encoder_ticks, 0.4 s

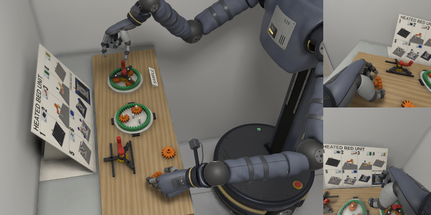R joints 58 3 -16 86 5 -98 58, 701 -125 261, 26 39 -89, 83 -55 0, 38, tips 15 10 124, 15 82 126, 6 44 74, -10 40 66, -21 39 59. L joints 37 40 -28 72 77 -45 25, 683 274 62, 15 -72 -68, -98 -20 0, 32, tips 15 -14 124, 15 -79 125, 6 -43 74, -10 -40 66, -21 -39 60. Torso joints 681. Camera 886 908 1096, -22 -64 -73, -94 34 -1
2705,2080,1867,3026,2103,936,2708,38,15,10,124,15,82,126,6,44,74,-10,40,66,-21,39,59,2472,2506,1735,2870,2927,1536,2336,32,15,-14,124,15,-79,125,6,-43,74,-10,-40,66,-21,-39,60,681

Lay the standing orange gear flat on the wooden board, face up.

2705,2080,1868,3025,2103,936,2707,37,15,11,124,15,82,126,6,44,74,-10,40,66,-21,39,59,2467,2486,1735,2833,2938,1552,2293,32,15,-14,125,15,-79,125,6,-43,74,-10,-40,67,-22,-39,59,681
